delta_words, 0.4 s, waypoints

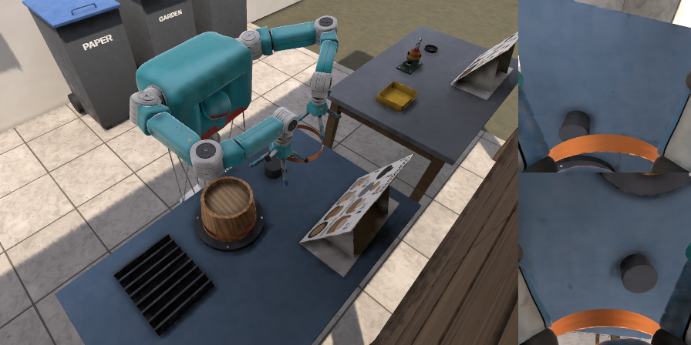R 81 892 792, -4 100 -6, -18 5 98, 126, tips 0 -105 99, 104 0 100, 0 103 101, -104 0 100. L 244 889 1031, 4 100 5, 98 -5 19, 126, tips 0 105 99, 104 0 100, 0 -104 101, -104 0 100. Base. Camera 1067, 1 76 65, 100 -1 0

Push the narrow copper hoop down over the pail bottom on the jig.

R left 66 up 3 near 57 tipaway 0t500500499i501500498m500508487r491500486 L left 74 up 2 near 70 cw 1t500500500i501500499m500493490r495500492 B500500500
